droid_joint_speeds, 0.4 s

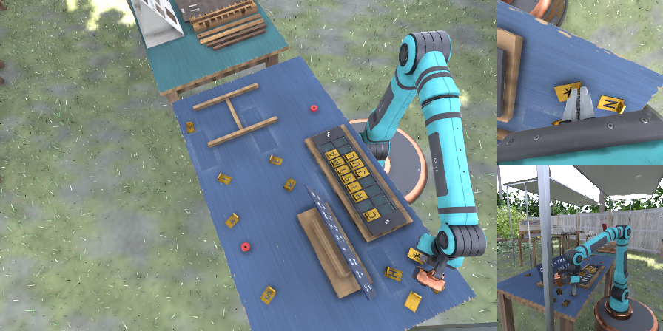R joints -53 0 108 0 72 33, 412 461 882, 0 0 -100, -34 94 0, 3. Base. Camera 904 352 1918, -22 -44 -87, -80 60 -10

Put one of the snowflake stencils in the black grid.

[0.10, -0.18, -0.05, 0.00, 0.23, 1.04, 1.00, 0.000, 0.000, 0.000]
